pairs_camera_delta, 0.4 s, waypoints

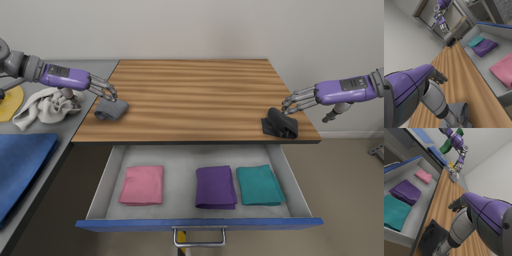R 329 -38 440, -8 42 90, -97 -22 1, 96, tips 16 -12 123, 21 106 124, 4 106 125, -12 107 122. L -308 -84 487, 9 42 90, -98 21 0, 96, tips 15 12 123, 21 -104 125, 4 -106 125, -13 -106 122. Base. Head 0 50. Camera 1235, 0 -64 -77

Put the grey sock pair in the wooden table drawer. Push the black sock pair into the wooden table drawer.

R: position x=+5 y=+8 z=+68 rotation rx=-9.7 ry=+2.8 rz=-2.0 thumb thumb_x=+0 thumb_y=+0 thumb_z=+0 index index_x=+0 index_y=+0 index_z=+0 middle middle_x=+0 middle_y=+0 middle_z=+0 ring ring_x=+0 ring_y=+0 ring_z=+0 | L: position x=-12 y=-13 z=+78 rotation rx=-0.2 ry=+5.8 rz=+18.0 thumb thumb_x=+0 thumb_y=+0 thumb_z=+0 index index_x=+0 index_y=-2 index_z=+0 middle middle_x=+0 middle_y=+0 middle_z=+0 ring ring_x=+0 ring_y=+0 ring_z=+0 | base forward=+0 left=+0 turn_left=+0.0 | head pan=-0.1 tilt=-0.2
